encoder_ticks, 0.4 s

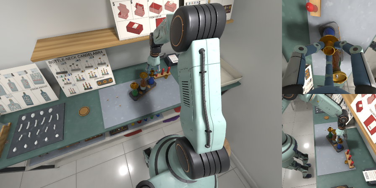R joints 10 35 88 2 51 -167, 547 -95 176, 0 0 -100, -91 40 0, 27, tips 0 -22 147, 19 11 147, -18 11 147. Torso joints 306. Base. Head -20 57. Camera 36 186 746, 51 -19 -84, -35 -94 0
2161,2451,3044,2066,2633,148,27,0,-22,147,19,11,147,-18,11,147,306,0,0,2048,1818,2698

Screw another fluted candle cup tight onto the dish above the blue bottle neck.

2160,2452,3045,2063,2632,148,9,0,-9,141,3,2,139,-2,1,139,306,0,0,2048,1818,2697
